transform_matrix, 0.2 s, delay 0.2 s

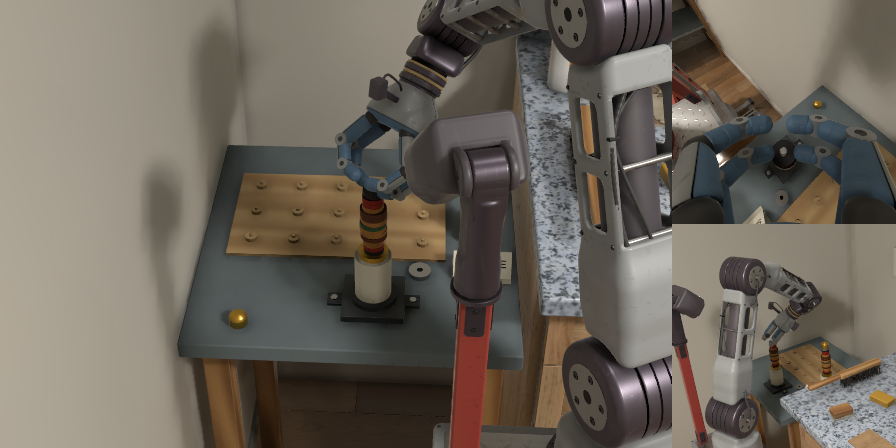R 601 322 210, -54 45 -71, 64 77 0, 12, tips 18 -18 129, 18 10 128, -18 18 130, -18 -19 131. Camera -563 249 1118, 77 7 -64, 8 -100 -2
matrix: -0.547 0.638 -0.543 0.601 0.451 0.770 0.451 0.322 0.706 0.002 -0.709 0.210; gripper: 0.012; thumb: 0.018 -0.018 0.129; index: 0.018 0.010 0.128; middle: -0.018 0.018 0.130; ring: -0.018 -0.019 0.131

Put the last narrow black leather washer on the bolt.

matrix: -0.548 0.638 -0.541 0.601 0.451 0.770 0.451 0.322 0.705 0.003 -0.709 0.209; gripper: 0.038; thumb: 0.018 -0.027 0.130; index: 0.018 0.027 0.131; middle: -0.018 0.028 0.130; ring: -0.018 -0.027 0.131
